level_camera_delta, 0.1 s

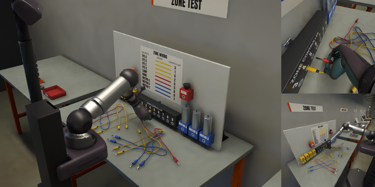R 24 1028 1697, 24 86 46, 59 24 -77, 4, tips 17 33 107, 18 57 109, 6 45 61, -11 43 55, -22 42 50. Base. Camera 1077, -1 45 89, 100 2 0

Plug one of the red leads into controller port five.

R500500500500500500496t500507495i503486492m500500501r500500500l500500500 B500500500
